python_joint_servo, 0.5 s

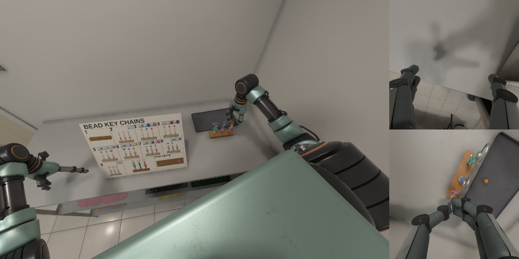R joints 9 47 106 50 -110 0, 437 -428 925, 0 0 -100, 98 22 0, 0, tips 0 -6 144, 12 2 144, -12 4 146. L joints 24 28 83 27 -108 87, 523 420 875, 0 0 -100, 0 -100 0, 126, tips 0 75 145, 12 -74 147, -12 -74 147. Torso joints 734. Base. Camera 119 -33 1486, 52 -26 -81, -44 -90 0
right.servo_j([0.161, 0.812, 1.854, 0.865, -1.922, -0.001])
right.gripper.move(0.000)
right.move_thumb(0.000, -0.006, 0.144)
right.move_index(0.012, 0.002, 0.144)
right.move_middle(-0.012, 0.004, 0.146)
left.servo_j([0.425, 0.488, 1.448, 0.465, -1.887, 1.510])
left.gripper.move(0.126)
left.move_thumb(0.000, 0.075, 0.145)
left.move_index(0.012, -0.074, 0.147)
left.move_middle(-0.012, -0.074, 0.147)
torso.move(0.734)
base.move(0.000, 0.000, 0.000)

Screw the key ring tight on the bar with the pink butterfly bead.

right.servo_j([0.158, 0.823, 1.850, 0.879, -1.909, 0.587])
right.move_thumb(0.000, 0.010, 0.135)
right.move_index(0.012, -0.007, 0.140)
right.move_middle(-0.012, -0.010, 0.139)
left.servo_j([0.426, 0.488, 1.447, 0.465, -1.887, 1.510])
